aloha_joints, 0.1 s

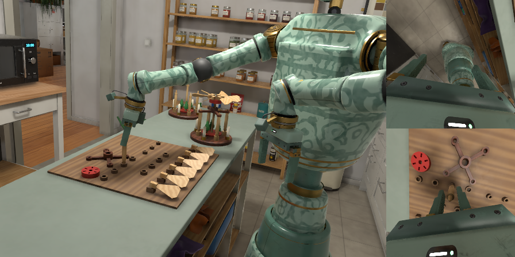R joints 64 23 -62 56 78 -92 75, 617 -245 105, 20 -6 -98, -33 -95 -1, 29. L joints 86 45 -107 134 99 -93 119, 298 163 160, -1 0 -100, 0 -100 0, 110. Torso joints 419. Base. Camera 848 793 504, -40 -86 -30, -91 39 10
[1.496, 0.788, -1.863, 2.334, 1.720, -1.631, 2.084, 1.00, 1.113, 0.404, -1.088, 0.978, 1.363, -1.614, 1.310, 0.27, 0.419, 0.000, 0.000, 0.000]

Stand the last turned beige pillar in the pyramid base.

[1.496, 0.788, -1.863, 2.334, 1.720, -1.631, 2.084, 1.00, 1.111, 0.405, -1.088, 0.981, 1.359, -1.611, 1.311, 0.27, 0.419, 0.000, 0.000, 0.000]
